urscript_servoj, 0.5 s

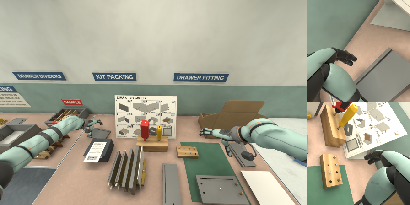R joints 30 86 -31 127 92 -57 26, 406 -267 187, 0 0 -100, 77 64 0, 81, tips 13 -27 93, 17 106 93, 3 106 95. L joints 41 60 -42 66 86 -47 8, 583 424 47, 0 0 -100, -98 19 0, 81, tips 13 16 100, 18 -95 101, 3 -96 102. Torso joints 289. Base. Camera 125 3 631, 81 3 -59, 3 -100 0
servoj([0.5155, 1.4994, -0.5393, 2.2239, 1.6112, -1.0014, 0.4584]) # right
rq_move(0) # right
set_thumb([0.013, -0.027, 0.093]) # right
set_index([0.017, 0.106, 0.093]) # right
set_middle([0.003, 0.106, 0.095]) # right
servoj([0.7142, 1.0422, -0.7260, 1.1572, 1.5045, -0.8247, 0.1466]) # left
rq_move(0) # left
set_thumb([0.013, 0.016, 0.100]) # left
set_index([0.018, -0.095, 0.101]) # left
set_middle([0.003, -0.096, 0.102]) # left
set_torso([0.289])
set_base([0.000, 0.000, 0.0000])

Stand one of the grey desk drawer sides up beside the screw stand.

servoj([0.6997, 0.9539, -0.7260, 1.0314, 1.4989, -0.7523, 0.0294]) # left
set_middle([0.003, -0.095, 0.102]) # left
